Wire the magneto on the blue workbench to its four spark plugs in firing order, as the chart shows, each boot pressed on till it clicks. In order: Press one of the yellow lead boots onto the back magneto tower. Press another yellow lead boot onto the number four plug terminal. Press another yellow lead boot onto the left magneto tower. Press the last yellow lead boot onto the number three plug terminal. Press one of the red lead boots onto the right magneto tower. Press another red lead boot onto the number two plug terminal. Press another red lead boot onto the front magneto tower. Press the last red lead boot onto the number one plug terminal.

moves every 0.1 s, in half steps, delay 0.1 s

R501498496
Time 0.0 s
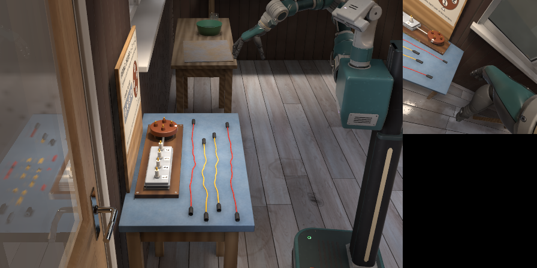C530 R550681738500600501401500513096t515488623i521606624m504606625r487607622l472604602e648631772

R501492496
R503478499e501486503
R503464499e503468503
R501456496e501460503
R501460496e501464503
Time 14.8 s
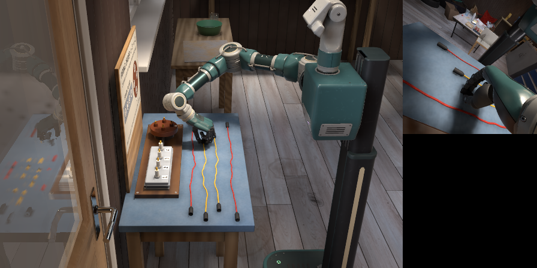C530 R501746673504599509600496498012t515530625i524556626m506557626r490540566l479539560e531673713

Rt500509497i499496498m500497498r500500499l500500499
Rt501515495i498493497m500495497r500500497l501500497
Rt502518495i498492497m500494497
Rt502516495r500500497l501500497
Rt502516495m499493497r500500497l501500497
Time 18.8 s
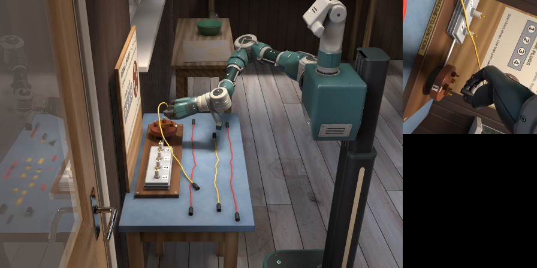C530 R463718678435528570427501432010t515531624i524555626m506557625r490543556l478542550e545673730

R438516500518502518500e464520464
R458516500e478510476
R480512500502500502500e490502490
R494508500
R500502500
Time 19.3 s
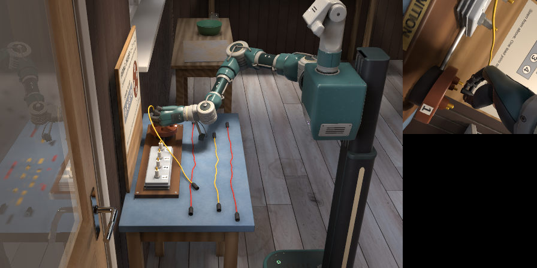C530 R452722679434517573426500433009t515531624i524555626m506557625r490543556l478542550e540676724

hold
hold
hold
hold
hold
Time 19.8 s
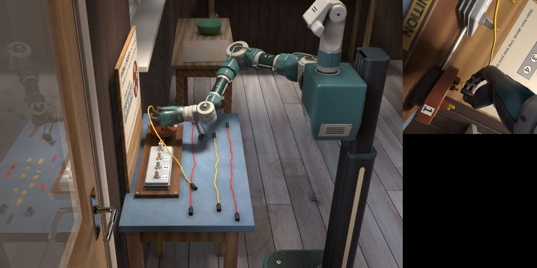C530 R452722679434517573426500433009t515531624i524555626m506557625r490543556l478542550e540676724

hold
hold
hold
hold
hold
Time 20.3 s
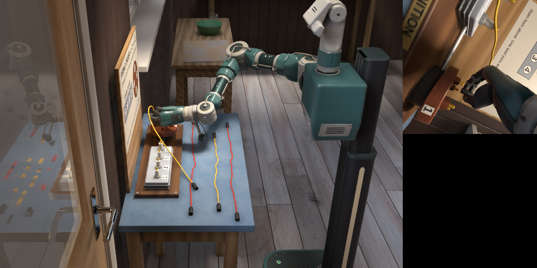C530 R452722679434517573426500433009t515531624i524555626m506557625r490543556l478542550e540676724

R506504500498500504500
R510510502498500506500
R508514502498500506500t503516495i498490496
R504514500
R502510498
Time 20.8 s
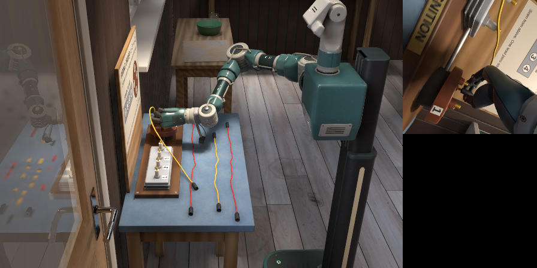C530 R453725680433515573426497433009t515531624i524555626m506557625r490543556l478542550e540679724

R502504498
R502502498
hold
R502502498
hold
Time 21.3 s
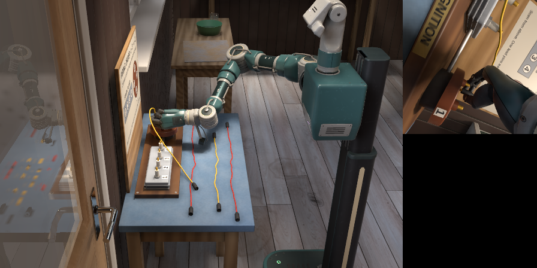C530 R453725680433515573426496433009t515531624i524554626m506557625r490543556l478542550e540679724

hold
R504506500t504523492i496487495m500490496r500500501l500500501
R506510502t505529489i496484493m500488494
R506516502t505529488
R506518502t505529488i496483492m499487494r500500499
R508520502i494483492
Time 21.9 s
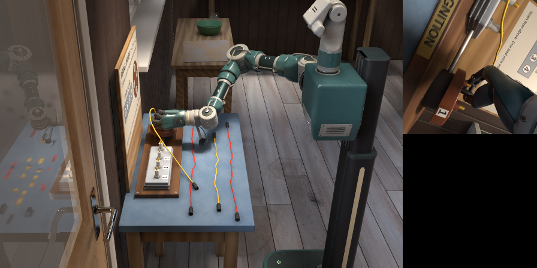C530 R453726680433514573426496433008t514532624i526554626m507557625r490543557l478542551e540680724

R508518502
R506516502t509529488m498486493
R504516504
R502514504
R500514504
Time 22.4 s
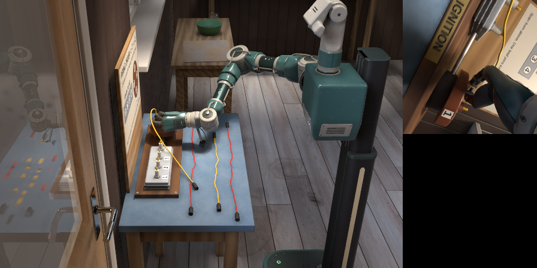C530 R454727680433514573426496433008t512533624i519555626m504556625r490543556l478542551e540681724

hold
R502512502
R502504500
R500496500
R500492500500500498500
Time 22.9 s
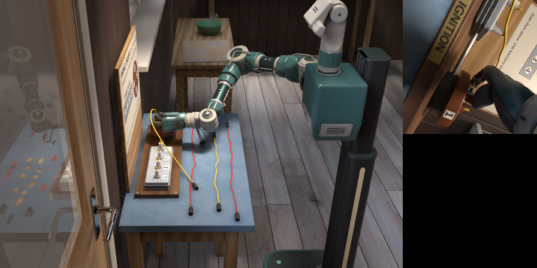C530 R454728680433515573426496433008t512532624i519555626m504556625r490543556l478542551e540681724

R500490500
hold
hold
hold
hold
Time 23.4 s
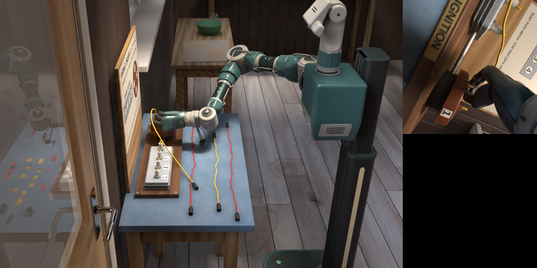C530 R453727680433516573426497433008t515532625i520555626m504555625r490543556l478542551e540680724

R500494498t506530488i500483493m501489494
hold
hold
hold
Rt504530488
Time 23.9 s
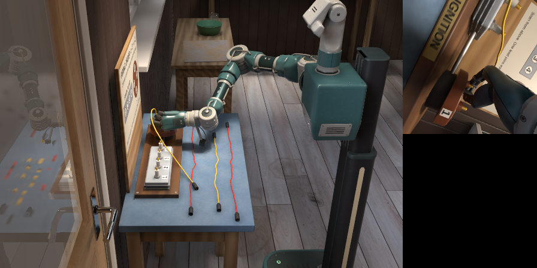C530 R453727680433516573426497433008t515532625i520555626m506555625r490543556l478542551e540680724

hold
hold
hold
hold
hold
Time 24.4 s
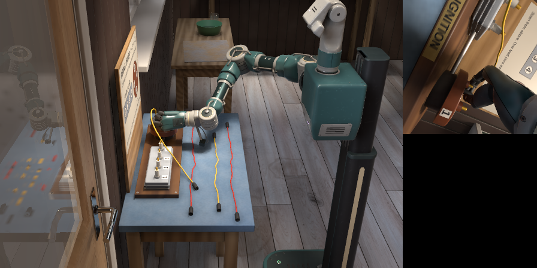C530 R453727680433516573426497433008t515532625i520555626m506555625r490543556l478542551e540680724

hold
hold
Rt502518494i501489496m499493497
Rt500503499i500498499m500499499
Rt500499500i499501500m500501500
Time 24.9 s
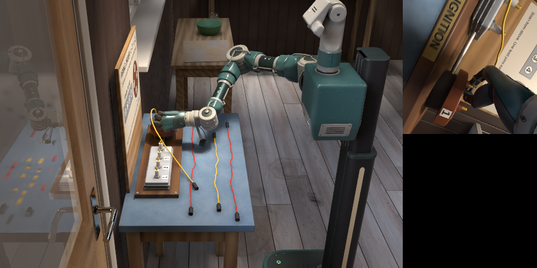C530 R453727680433516573426497433009t515531625i521555626m506555625r490543556l478542551e540680724

Rt500499500i498502500m500502500
Rt500499500i499502500m500502500
Rt500499500i499502500m500503500
Rt500495499i500509500m500508500r500498502l500499502
Rt500492499i502512500m500510500r500499504l500499503
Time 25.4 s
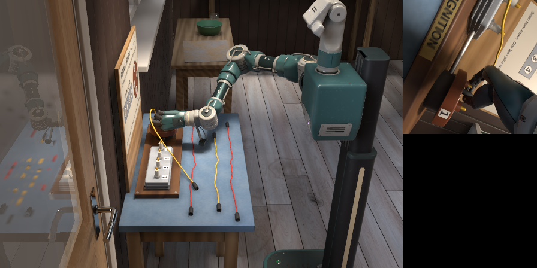C530 R453726680433515573426497433015t515528625i519558626m506559625r490543556l478542551e540680724

Rt500496499i502509499r500498507l501498505
Rt499500500i503504499l501499503
Rt500503500i503501500r500500504l501498503
Rr500500502l501499503
R506498496r500500502
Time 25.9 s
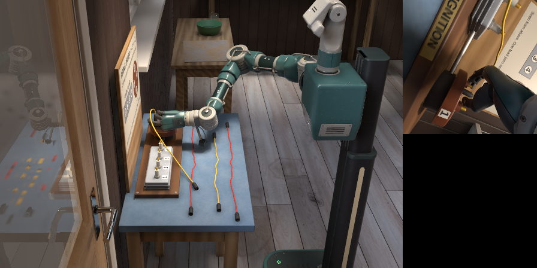C530 R453727680433515573426497433029t515525624i523569625m506568625r490541563l479539557e540680724

R512494488r500500502
R516488482496500494500r500500502l500500501
R516480480486502480500r500499501e500472504
R514476484480504472500
R510484488
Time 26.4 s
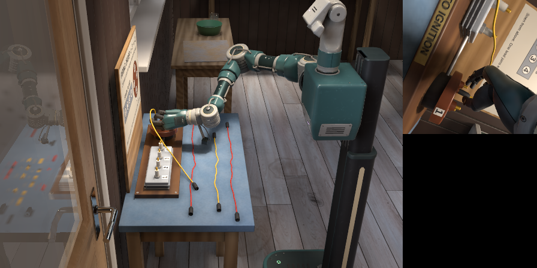C530 R456724677436526572425499434028t515525624i523569626m506568625r490540566l479539559e540676725

hold
hold
hold
R502498498500500500500
hold
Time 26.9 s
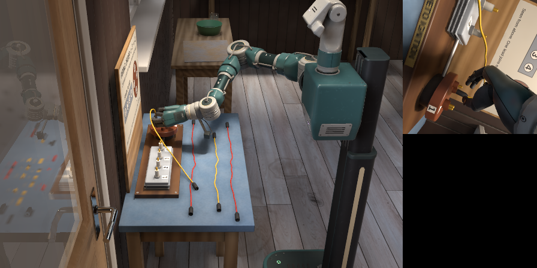C530 R457723676438532571425501434028t515525624i523569626m506568625r490540566l479539559e540675725

hold
hold
hold
hold
R502498498
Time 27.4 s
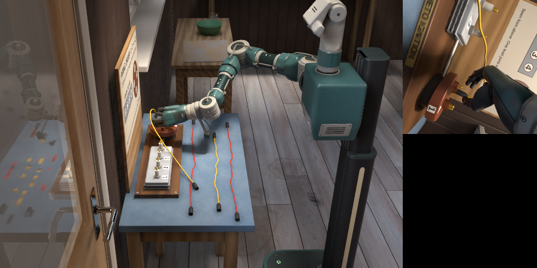C530 R457723676438532571425501434028t515525624i523569626m506568625r490540566l479539559e540675725

hold
hold
hold
hold
hold
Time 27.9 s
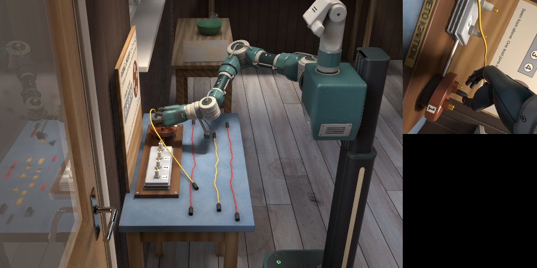C530 R457723676438532571425501434028t515525624i523569626m506568625r490540566l479539559e540675725

hold
hold
hold
hold
hold
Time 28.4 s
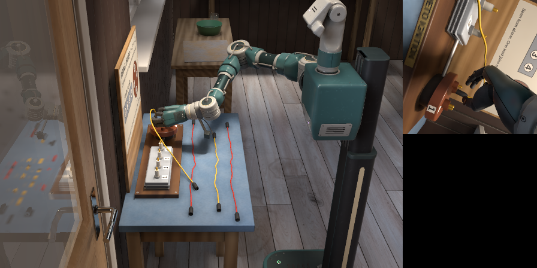C530 R457723676438532571425501434028t515525624i523569626m506568625r490540566l479539559e540675725

hold
hold
R508498494500500498500
R534492474494502494500
R562486454488502490500
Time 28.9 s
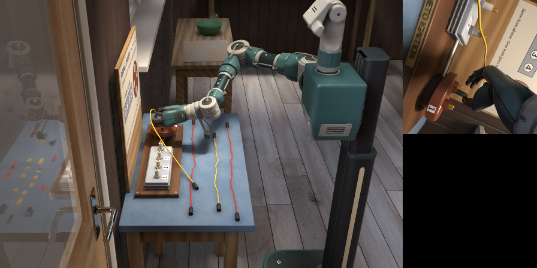C530 R458723675438533571425501434028t515525624i523569626m506568625r490540566l479539559e540675725

R584482438480504484500e492490492
R592482434472508476500e488486488
R596482428468512472500
R594486424466512472500
R580494414462512472500
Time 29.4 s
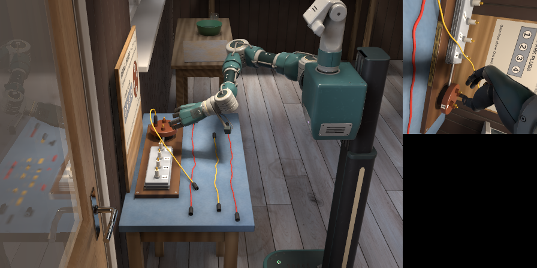C530 R481720658451560564421500439028t515525624i523569626m506568625r490540566l479539559e536674720

R560504406456514472500e466514454
R538518394452514472500e464522446
R524526386450514474500
R516530384450512474500
R514534384448512474500
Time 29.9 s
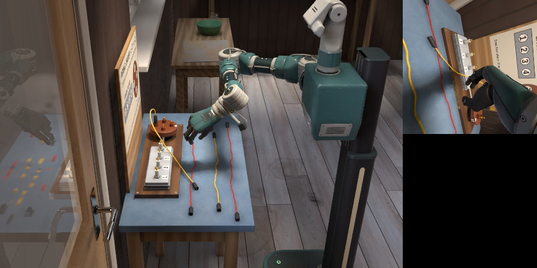C530 R494725629476591535414497449028t515525624i523569626m506568625r490540566l479539559e528682706

R513536384448514474500e486556448
R510536388450514476500
R506532410460510480500
R502532438470506486500
R494530468482504494500
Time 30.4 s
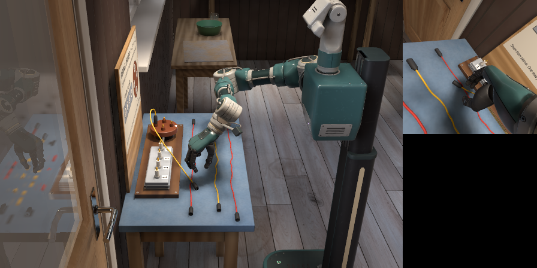C530 R497735600499600496408498461028t515525624i523569626m506568625r490540566l479539559e526696695

R488526490
R490514500
hold
hold
hold
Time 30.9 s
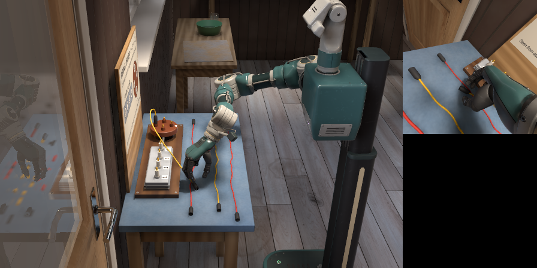C530 R495739598500600491408497462028t515525624i523569626m506568625r490540566l479539559e527699695

R494510496500504500500t500502500i500498500m500499500
R486520492500506502500t501510498i500494499m500495499r500500498l500500499
R486524492502506502500t500502500i500498500m500499500r499500500l501500500
R494520496t501510497i499494498m500495498r500501499l500500499
R502516498500502500500t499496501i500502500m500501500r500500501l500500501
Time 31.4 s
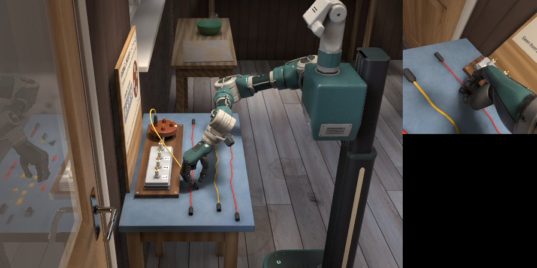C530 R492744597500600491406497466018t516531623i523564625m506565625r490540565l479539559e527701692

R508512500
R512508502
R516504504e502498508
R516502504
R514502504
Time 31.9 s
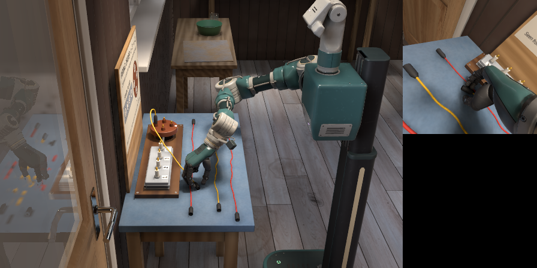C530 R495746598500600491406496466024t515528624i523566625m506566625r490540566l479539560e528702694

R512508502
R508512500
hold
R504506500
hold
